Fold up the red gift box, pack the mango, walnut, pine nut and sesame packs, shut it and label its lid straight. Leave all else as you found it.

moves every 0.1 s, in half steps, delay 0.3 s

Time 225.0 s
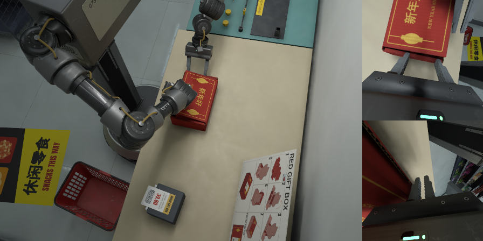C566 R461803422471577557416451524010e445721342 L489801440485584448404500527066e525720529

hold
hold
R515468486493500478500e491466468 L501504502
R528436474485500452500 L502490503
R547430469483500437500 L502470506503500498500
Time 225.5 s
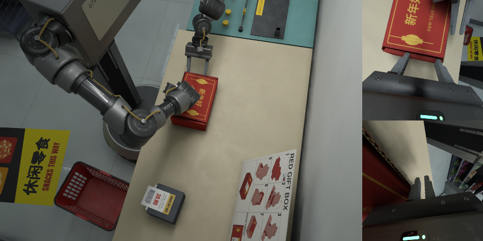C566 R461804422468575557418448524011e445721343 L489801440485584447404500527066e525720529

R553458475483500437500 L502454513
R554494481486500449500 L504452524
R547522488490500463500 L508460526
R529536493495500482500 L508476519
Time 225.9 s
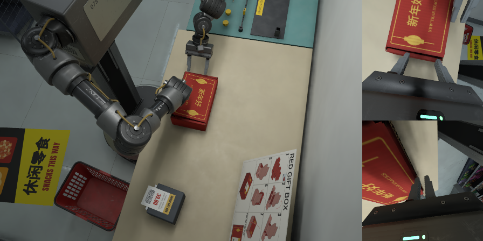C566 R469794416498587549405482527012e441712333 L489796441486585449404500527066e526717530

R509532496
R499526498
R493520500
R491514501
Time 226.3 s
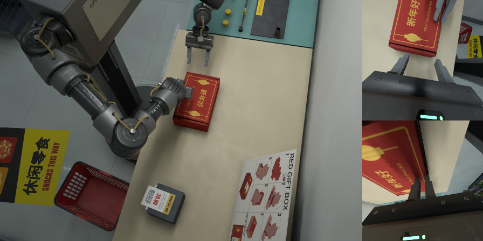C566 R476798415512589545404499528012e439715333 L490791445486585449404500527066e527713534

R491506501
R491492501
R494476502e507478496
R494452502500500500500e510462493
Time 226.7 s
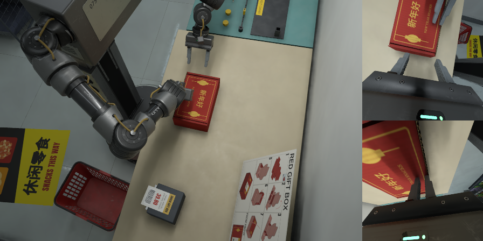C566 R475800415513588545404500528012e438717333 L490791445486585449404500527066e527713534

R494440502
R497454502
hold
hold
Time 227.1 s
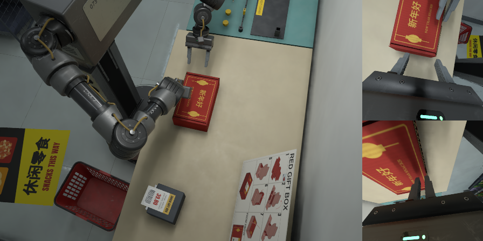C566 R473792415513589545404500528012e439711331 L490791444486585449404500527066e527713534

hold
hold
R498500501 L500500500
hold
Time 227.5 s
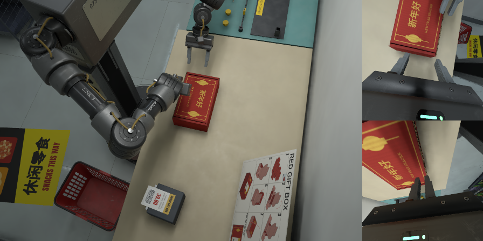C566 R473790415513589545404500528012e440709331 L490791444486585449404500527066e527713534

R495498503
hold
hold
hold
hold
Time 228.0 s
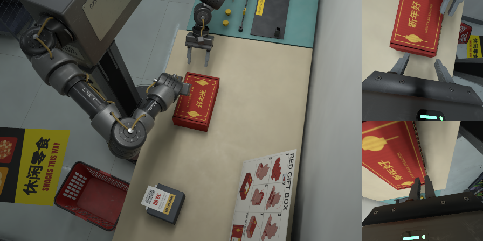C566 R473790416513589545404500528012e440709331 L490791444486585449404500527066e527713534

hold
R476502442497500488532 L524496453497500502460
R455504384492502474500 L548492406492500503460e515494435
R438504344491504468500 L563488374489500502460e515494414
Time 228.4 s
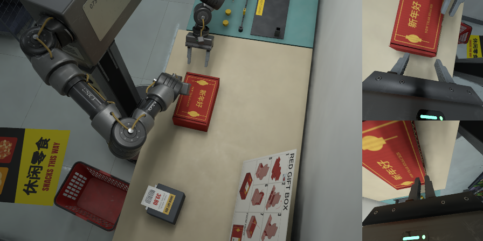C566 R473790416513589545404500528012e440709331 L490791444486585449404500527066e527713534

R437504338491504465500 L557488376491500501460e510496417
R438504344490504466500 L537492421496500501472
R440502350490504466500
R443500355490504466500e300476469
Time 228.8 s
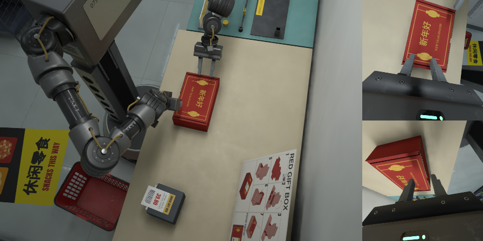C566 R463790390530587540406520529044e411709313 L501790424484582445404500528027e529712519

R442502354490504466500
R442504347490504466500
R443504344490504466500 L501500497
R443504344490504466500
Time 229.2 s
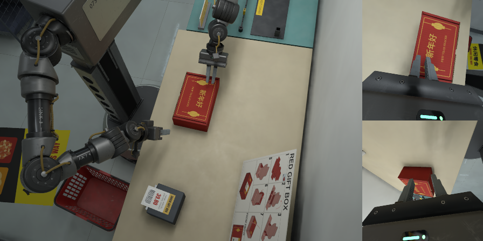C566 R452791361551580533414542529044e372705305 L503789421484581444404500527013e529712516

R442504349490502466500
R443502351489504464500
R444502357490504466500
R463502407493502478500
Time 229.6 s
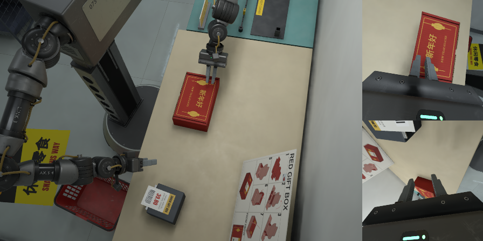C566 R440792330568568527427562528044e348699308 L503789420484581444404500527013e530712516

R484502461
hold
hold
hold
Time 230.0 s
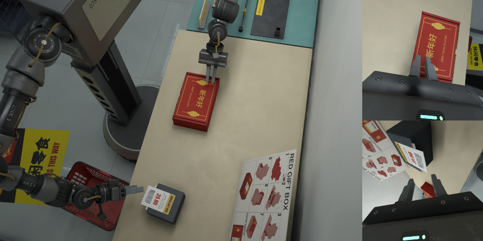C566 R432792310578558523438574525044e343698310 L503789420484581444404500527013e530712516

hold
hold
R503502498
hold
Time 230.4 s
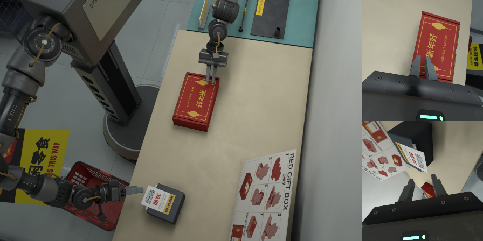C566 R432792311578558522438574525044e343698310 L503789421484581444404500527013e530712516

hold
hold
hold
hold
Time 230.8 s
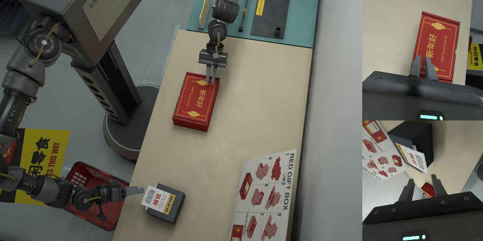C566 R433792310578558522438574525044e344699309 L503789420484581444404500527013e530712516

R513514491
R527528482
R532532484e544528490
R527526487
R519516492
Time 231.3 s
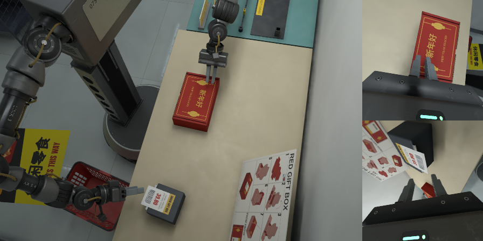C566 R434793309578558522438574525044e346701309 L503789420484581444404500527013e530712516

R509510496
R503504498
hold
hold
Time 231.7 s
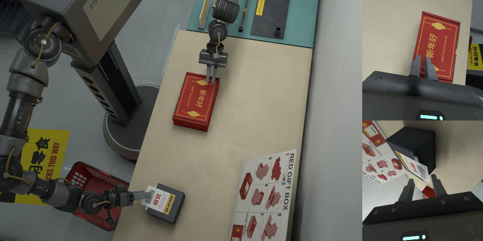C566 R439798307578558522438574525044e352704308 L503789420484581444404500527013e530712516

R500500500500500500460
R500500500500500500460
R500500500500500500460
hold
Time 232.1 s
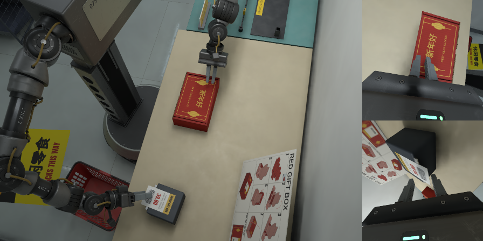C566 R439799307578558522438574525044e352705308 L503789420484581444404500527013e530712516

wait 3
R499498503500500500466
R506496498
hold
R509504496
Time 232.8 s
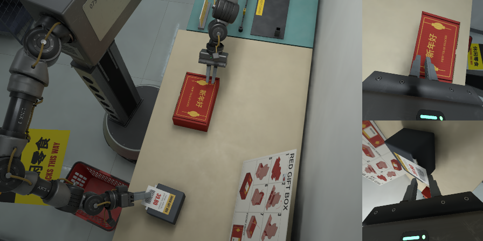C566 R438799307578559523437574525014e351704308 L503789420484581444404500528013e530712516

R511496498
R511482498
R506468498
R503452501
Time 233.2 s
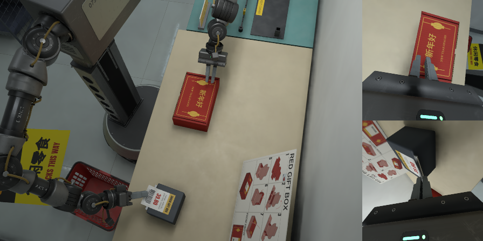C566 R438797307579557522438575524002e351703308 L503789421484581444404500527013e529712516

R501432502
R498422501
R498418501
R500424500
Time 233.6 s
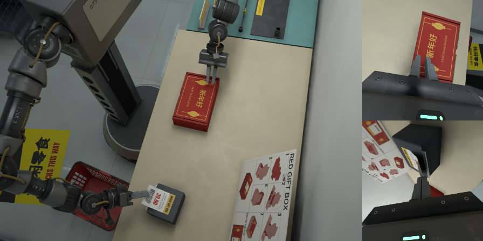C566 R440790307578558523438574525000e347698308 L503789420484581444404500527013e529712516

R502450499
R502478499
hold
hold
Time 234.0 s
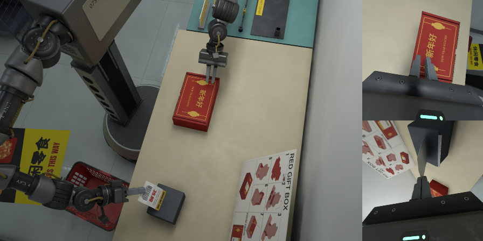C566 R439775307578558522438574525000e339692310 L503789420484581444404500527013e530712516

R519502543
R538500587500498500500
R550500616500496500500
R551498615500496500500
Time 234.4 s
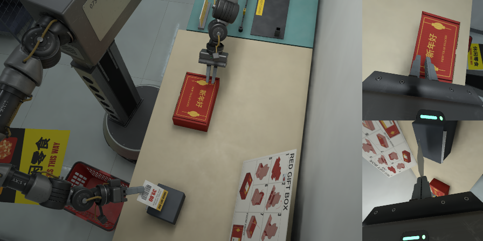C566 R440774307578558522438574525000e339692310 L503789420484581444404500527013e530712516

R551500615500496500500
R549500611e555526485
R548500612500496500500
R549498611
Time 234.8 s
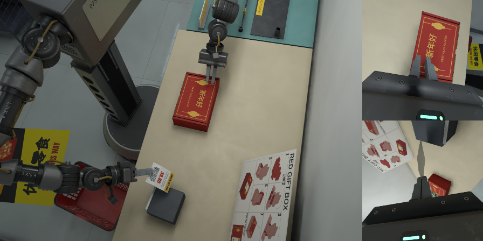C566 R449774329578558524437574524000e346696308 L503789420484581444404500527013e530712516

R549500614500496500500
R550500613
R550498613500496500500e595550499
R550500613e603552504
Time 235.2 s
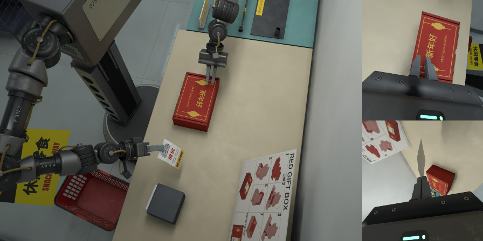C566 R459774350577558525437574522000e359703306 L503789420484581444404500527013e529712516

R549500614500496500500e610556514
R549500614500496500500e612560525
R550498613e615558532
R551498615500496500500e620556543
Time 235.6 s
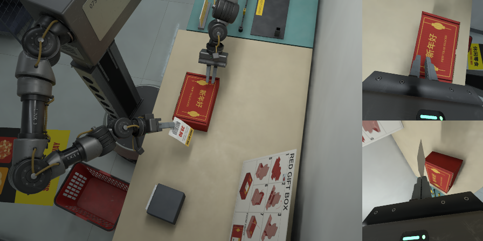C566 R469774373577558527436574521000e379713307 L503789420484581444404500527013e529712516

R549500614e618552552
R546500606500496500500e611542556
R529500570e571526539
R513498530e531510518
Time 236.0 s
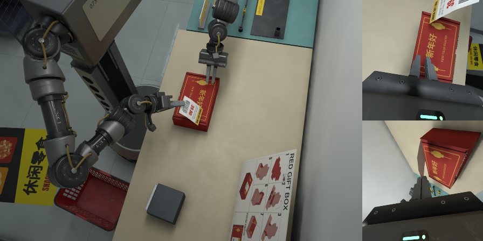C566 R479774395576558529436574519000e402724315 L503789420484581444404500527013e529712516

Re504500502
hold
hold
hold
